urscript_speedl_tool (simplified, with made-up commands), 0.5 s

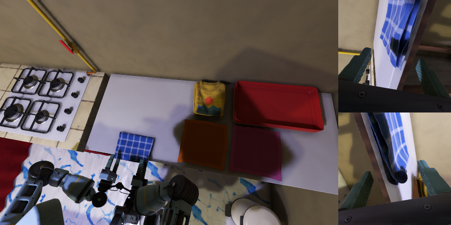R -239 887 37, 14 22 96, 4 -97 22, 75. L -407 888 66, 16 22 96, -4 97 -22, 75. Base. Camera 898, -10 93 35, 99 11 0

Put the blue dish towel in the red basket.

right: speedl(in_tool([0.001, 0.005, 0.017, -0.02, 0.00, 0.00]), a=5)
right: rq_move(82)
left: speedl(in_tool([-0.001, -0.005, 0.018, 0.02, -0.01, 0.00]), a=5)
left: rq_move(80)
set_base([0.000, 0.000, 0.000])
